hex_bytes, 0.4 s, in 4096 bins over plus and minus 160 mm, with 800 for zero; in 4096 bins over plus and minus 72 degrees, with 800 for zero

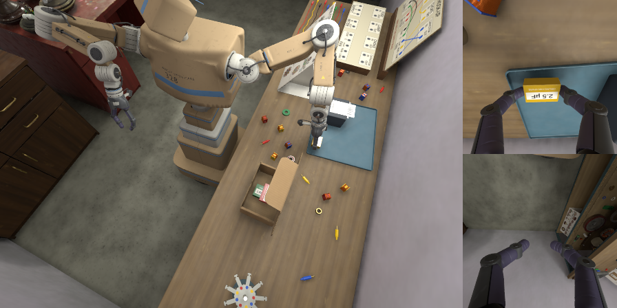R -482 829 543, -3 91 -42, 94 -11 -32, 35, tips 0 -26 146, 0 25 147. L 376 948 521, 23 97 -9, 35 0 94, 52, tips 0 38 146, 0 -31 146. Base. Camera 1785, -2 90 44, 100 3 0

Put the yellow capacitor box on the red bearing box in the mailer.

800800800800800800B9A800800800800800800A255AF55B8008A6823B4A800800800800800800800800800
